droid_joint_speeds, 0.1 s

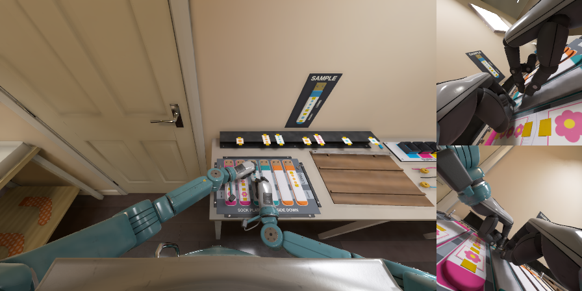R joints 8 35 -69 97 103 69 -61, 403 -172 33, 76 0 -64, 64 -12 76, 0, tips 15 39 124, 17 52 126, 7 44 66. L joints 32 -2 -61 54 -61 10 84, 458 -165 17, 30 -52 -80, -40 69 -60, 0, tips 21 -44 80, 17 -51 125, 6 -44 75. Torso joints 425. Base. Head 0 50. Camera 109 1 628, 64 0 -77, 0 -100 0

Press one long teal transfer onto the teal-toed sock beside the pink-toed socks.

[0.00, 0.04, 0.02, 0.10, 0.04, -0.01, -0.06, 1.00, -0.004, -0.016, 0.002, -0.001, 0.017, 0.002, 0.000, 0.000, 0.000, -0.02, 0.03, -0.03, 0.05, 0.00, -0.03, 0.01, 1.00, 0.000, 0.000, 0.000, -0.004, 0.009, -0.002, 0.000, 0.000, 0.000, -0.001, 0.000, 0.000, 0.00, 0.00, 0.00]
